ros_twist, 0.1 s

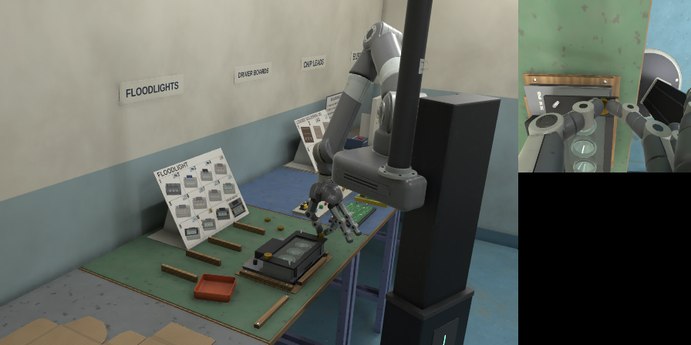R 379 -53 110, 0 -2 -100, -93 -38 1, 2, tips 0 -13 174, 30 116 165, 0 12 177, -30 109 169. Base. Camera -790 1114 830, 76 -57 -31, -59 -81 4

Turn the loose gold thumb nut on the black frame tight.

twist: {linear: {x: 0.000, y: 0.000, z: 0.004}, angular: {x: 0.00, y: 0.00, z: 0.00}}
gripper: {position: 0.000}
thumb: {thumb_x: 0.000, thumb_y: -0.069, thumb_z: 0.030}
index: {index_x: 0.000, index_y: 0.029, index_z: -0.025}
middle: {middle_x: 0.000, middle_y: 0.110, middle_z: 0.055}
ring: {ring_x: 0.000, ring_y: 0.061, ring_z: -0.046}
cmd_vel: {linear: {x: 0.000, y: 0.000}, angular: {z: 0.00}}
